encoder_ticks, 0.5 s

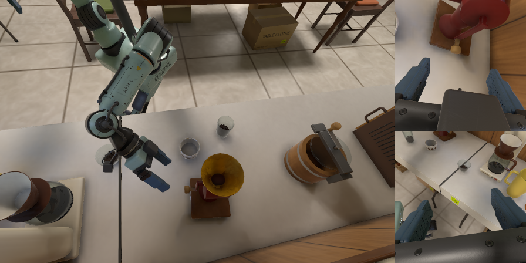R joints -39 -14 -15 98 25 65 94, 271 -45 363, 17 82 -55, 97 -4 25, 94. L joints 58 25 52 71 -86 78 137, 340 619 162, -8 73 -68, 70 53 48, 94. Torso joints 172. Camera 426 744 697, -43 -21 -88, -55 83 8
1603,1892,1875,3165,2328,2787,3119,94,2709,2337,2636,2861,1075,2941,3611,94,172

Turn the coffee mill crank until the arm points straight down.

1603,1892,1875,3165,2328,2786,3119,94,2703,2318,2654,2851,1086,2972,3594,94,172
